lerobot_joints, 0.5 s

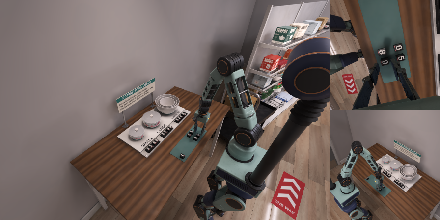R joints 10 27 -18 135 23 21 -138, 335 -147 70, 0 0 -100, 100 0 0, 40. Torso joints 405. Base. Camera 50 694 944, 46 -63 -62, -81 -59 1
{"j1.pos": 9.9, "j2.pos": 27.1, "j3.pos": -17.5, "j4.pos": 134.6, "j5.pos": 23.4, "j6.pos": 20.7, "j7.pos": -137.8, "grip.pos": 29, "t1.pos": 405.3, "forward.pos": 0.0, "left.pos": 0.0, "turn_left.pos": 0.0}

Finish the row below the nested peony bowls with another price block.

{"j1.pos": 11.8, "j2.pos": 30.5, "j3.pos": -15.4, "j4.pos": 133.9, "j5.pos": 24.9, "j6.pos": 18.4, "j7.pos": -138.6, "grip.pos": 29, "t1.pos": 405.3, "forward.pos": 0.0, "left.pos": 0.0, "turn_left.pos": 0.0}
